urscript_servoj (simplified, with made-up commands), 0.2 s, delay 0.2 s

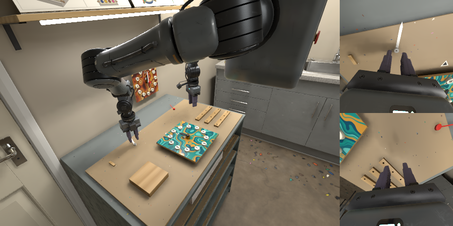R joints 79 45 -115 103 -59 -14 -95, 408 -247 110, 0 0 -100, 87 -49 0, 36. L joints 75 20 -115 67 -57 -2 -61, 524 171 62, 0 0 -100, -35 -94 0, 27. Torso joints 770. Base. Camera -86 584 633, 55 -66 -52, -79 -61 -7
right: servoj([1.3854, 0.7808, -2.0114, 1.7989, -1.0340, -0.2470, -1.6529])
right: rq_move(158)
left: servoj([1.3065, 0.3522, -2.0087, 1.1690, -0.9904, -0.0308, -1.0665])
left: rq_move(181)
set_torso([0.770])
set_base([0.000, 0.000, 0.0000])

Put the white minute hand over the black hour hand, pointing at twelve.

right: servoj([1.3621, 0.8828, -1.9634, 1.6457, -1.0239, -0.1735, -1.3042])
left: servoj([1.3078, 0.3525, -2.0085, 1.1698, -0.9920, -0.0303, -1.0661])
